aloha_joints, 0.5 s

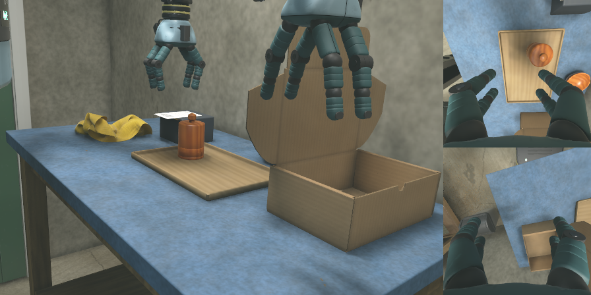R joints 99 55 -87 111 -81 98 146, 439 -210 233, 0 0 -100, 0 100 0, 112, tips 19 -66 131, 19 66 131, -19 66 131, -19 -66 131. L joints 105 66 -101 112 -84 90 56, 440 279 191, 0 0 -100, 98 18 0, 67, tips 19 41 131, 19 -41 131, -19 -42 131, -19 41 131. Torso joints 690. Base. Camera 145 -595 294, 42 87 -26, 91 -42 5
[1.828, 1.153, -1.759, 1.957, -1.461, 1.576, 0.976, 0.60, 0.019, 0.041, 0.131, 0.019, -0.041, 0.131, -0.019, -0.042, 0.131, -0.019, 0.041, 0.131, 1.736, 0.964, -1.525, 1.937, -1.418, 1.705, 2.556, 1.00, 0.019, -0.066, 0.131, 0.019, 0.066, 0.131, -0.019, 0.066, 0.131, -0.019, -0.066, 0.131, 0.690, 0.000, 0.000, 0.000]

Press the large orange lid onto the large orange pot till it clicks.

done
